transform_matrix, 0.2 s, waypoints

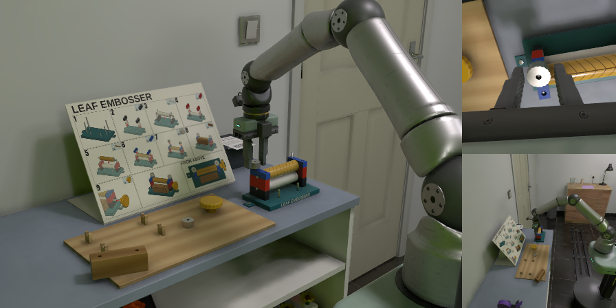R 653 -154 105, 0 0 -100, -9 -100 0, 36. Base. Camera -312 778 576, 71 -63 -32, -66 -75 0
matrix: 0.996 -0.094 0.002 0.653 -0.094 -0.996 -0.003 -0.154 0.003 0.003 -1.000 0.105; gripper: 0.036
base: 0.000 0.000 0.000

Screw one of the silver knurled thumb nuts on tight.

matrix: 0.929 0.369 0.003 0.653 0.369 -0.929 -0.002 -0.154 0.003 0.003 -1.000 0.104
